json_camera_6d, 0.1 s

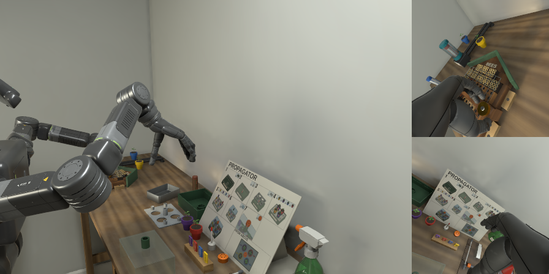R -104 67 1072, 1 97 25, 93 -10 35, 96, tips 15 -12 123, 21 106 124, 4 106 125, -13 107 122, -28 104 102. L -496 190 1809, 1 97 24, -2 24 -97, 37, tips 15 -21 124, 23 -73 126, 6 -72 125, -10 -40 66, -22 -39 59. Base. Camera 713, -1 -97 -25
{"right": {"position": [-0.104, 0.067, 1.072], "rotation": [-0.368, -0.226, 0.902, 0.930, -0.101, 0.354], "gripper": 0.096, "thumb": [0.015, -0.012, 0.123], "index": [0.021, 0.106, 0.124], "middle": [0.004, 0.106, 0.125], "ring": [-0.013, 0.107, 0.122], "little": [-0.028, 0.104, 0.102]}, "left": {"position": [-0.496, 0.190, 1.809], "rotation": [1.000, -0.006, -0.023, -0.021, 0.243, -0.970], "gripper": 0.037, "thumb": [0.015, -0.021, 0.124], "index": [0.023, -0.073, 0.126], "middle": [0.006, -0.072, 0.125], "ring": [-0.010, -0.040, 0.066], "little": [-0.022, -0.039, 0.059]}, "base": [0.000, 0.000, 0.000]}

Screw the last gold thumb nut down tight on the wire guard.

{"right": {"position": [-0.104, 0.067, 1.072], "rotation": [-0.368, -0.227, 0.902, 0.930, -0.100, 0.354], "gripper": 0.096, "thumb": [0.015, -0.012, 0.123], "index": [0.021, 0.106, 0.124], "middle": [0.004, 0.106, 0.125], "ring": [-0.013, 0.107, 0.122], "little": [-0.028, 0.104, 0.102]}, "left": {"position": [-0.495, 0.190, 1.810], "rotation": [0.867, -0.129, 0.482, 0.499, 0.203, -0.843], "gripper": 0.036, "thumb": [0.015, -0.022, 0.124], "index": [0.023, -0.071, 0.125], "middle": [0.006, -0.071, 0.125], "ring": [-0.010, -0.040, 0.065], "little": [-0.021, -0.039, 0.058]}, "base": [0.000, 0.000, 0.000]}
